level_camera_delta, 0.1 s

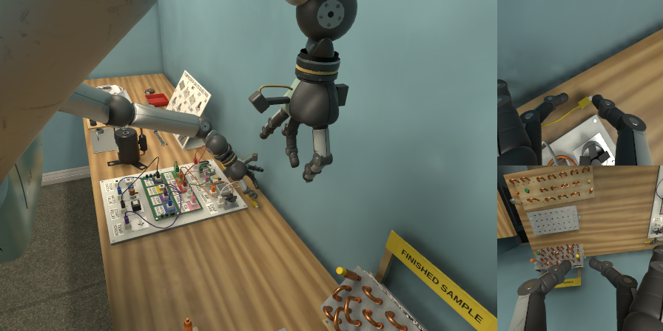R 102 285 466, 0 100 0, -38 0 93, 27, tips 0 -23 145, 23 103 129, 0 21 147, -23 103 129. L 59 738 1014, 63 78 -6, -15 4 -99, 36, tips 0 28 145, 23 -103 129, 0 -26 146, -23 -103 129. Base. Camera 807, 3 53 85, 100 -5 0

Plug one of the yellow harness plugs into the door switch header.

R500500500500500500501t500500500i500500500m500500500r500500500 L499502500500500500499t500500500i500500500m500501499r500500500 B500500500
